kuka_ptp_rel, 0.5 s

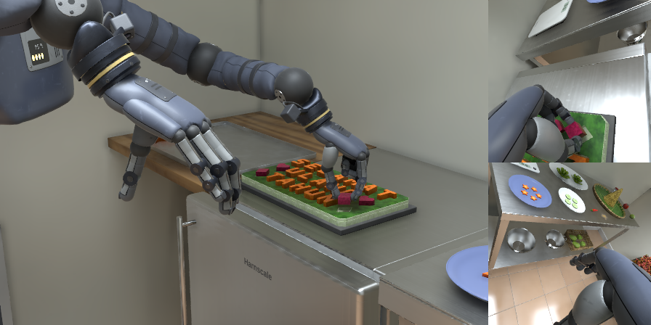R joints -6 104 2 122 75 -49 43, 473 -386 252, 0 0 -100, 100 0 0, 96, tips 15 -12 123, 21 106 124, 4 106 125, -13 107 122, -28 104 102. L joints 52 37 -64 91 34 -64 47, 619 172 62, 0 0 -100, -100 10 0, 9, tips 15 -30 124, 15 -63 125, 7 -45 63, -10 -43 56, -22 -42 50. Torso joints 772. Base. Camera 696 -1068 510, -20 93 -30, 98 21 -2

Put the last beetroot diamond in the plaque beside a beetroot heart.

L: PTP_REL {A1 -1.23, A2 -0.49, A3 -0.23, A4 -0.85, A5 -1.51, A6 1.03, A7 0.85}
L: GRIP(0.0)
